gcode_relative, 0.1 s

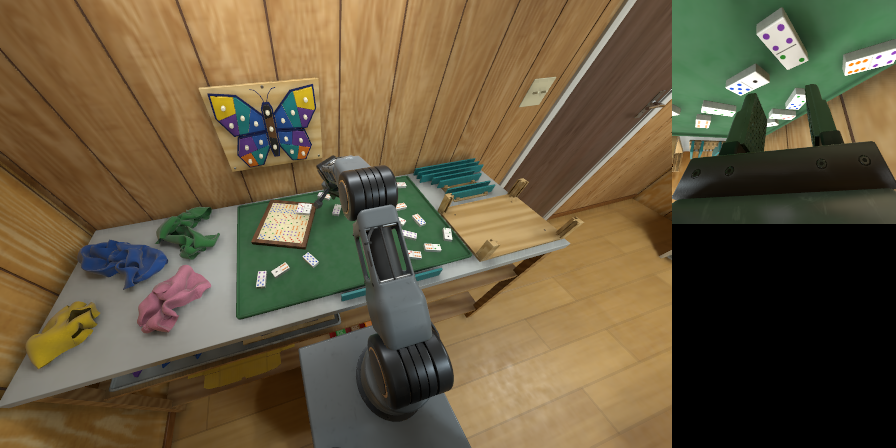R 673 -66 83, 26 -28 -93, 75 66 1, 42. Base. Camera 16 145 689, 64 -19 -75, -28 -96 0

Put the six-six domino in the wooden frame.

G91 G1 X-6.3 Y-27.4 Z-0.3 A-0.4 B-0.6 C-4.3 S41.6
